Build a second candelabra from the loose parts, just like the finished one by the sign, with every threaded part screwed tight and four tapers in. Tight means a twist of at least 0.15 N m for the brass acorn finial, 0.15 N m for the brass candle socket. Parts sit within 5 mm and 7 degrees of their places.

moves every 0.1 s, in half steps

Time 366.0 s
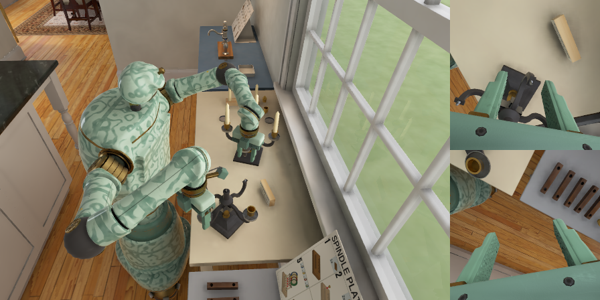C543 R481678369499600500568501427069e423652336 L523703455498600502587503451044e504648522

B509553468
B507546473
B505536478
B503525484
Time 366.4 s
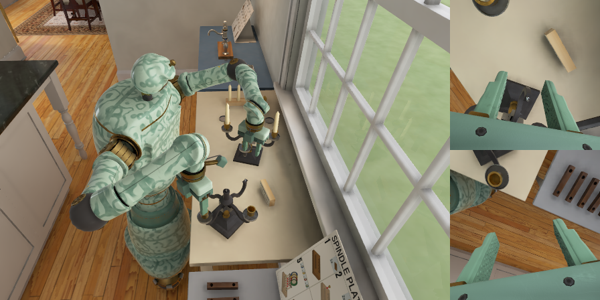C543 R480678380499600500563501422069e419652353 L528703462498600502583503445044e515648532

B502514491
hold
hold
hold
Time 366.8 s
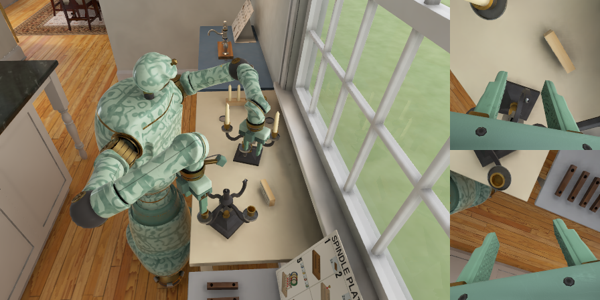C543 R479678381499600501562501421069e419652356 L529703463498600503583503444044e518648533

hold
hold
hold
hold
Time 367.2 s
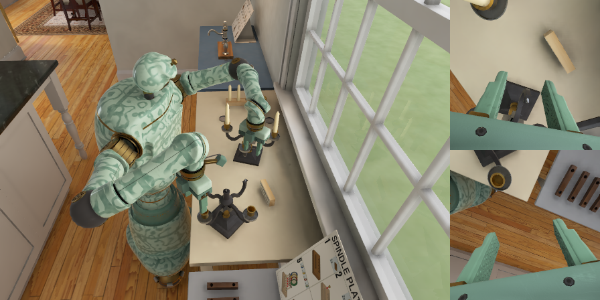C543 R479678381499600501562501421069e419652356 L529703463498600503583503444044e518648533

hold
hold
L499486502
L501470503
L507448509
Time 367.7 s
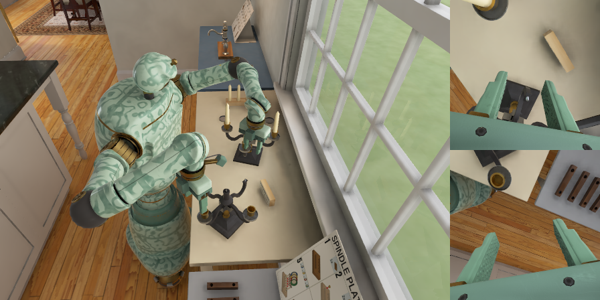C543 R479678381499600501562501421069e419652356 L529700463498600503583503444044e517646533

L517434522501502498527
L534432539501504498500
L547440555501506496500
L559454568501506496500
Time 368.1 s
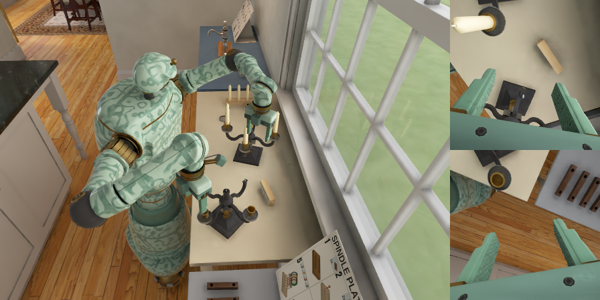C543 R479678381499600501562501421069e419652356 L536686470500600503581502442071e514639538

L565468577504508495500
L567478582504508495500
L566484585503508493500
L562490588505510493500
